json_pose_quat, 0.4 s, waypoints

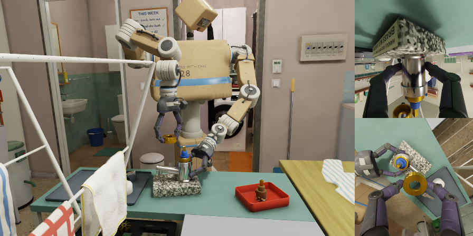R 475 -202 199, 0 -1 -100, 48 -88 1, 44, tips 0 -28 146, 0 32 146. L 481 -148 61, 54 -73 -42, 80 59 0, 44, tips 0 29 145, 0 -31 146. Base. Camera 1307 -333 448, -96 19 -21, 20 98 -3
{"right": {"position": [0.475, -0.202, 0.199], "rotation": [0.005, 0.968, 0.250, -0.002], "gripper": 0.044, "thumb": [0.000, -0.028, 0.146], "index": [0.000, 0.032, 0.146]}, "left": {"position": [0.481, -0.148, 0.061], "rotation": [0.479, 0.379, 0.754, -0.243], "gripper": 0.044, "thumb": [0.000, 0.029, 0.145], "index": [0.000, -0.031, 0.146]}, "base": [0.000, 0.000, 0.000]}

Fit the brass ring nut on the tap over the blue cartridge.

{"right": {"position": [0.483, -0.151, 0.191], "rotation": [0.001, 0.899, 0.439, 0.000], "gripper": 0.030, "thumb": [0.000, -0.007, 0.138], "index": [0.000, -0.002, 0.134]}, "left": {"position": [0.480, -0.147, 0.057], "rotation": [0.475, 0.381, 0.755, -0.241], "gripper": 0.029, "thumb": [0.000, -0.003, 0.132], "index": [0.000, 0.015, 0.124]}}
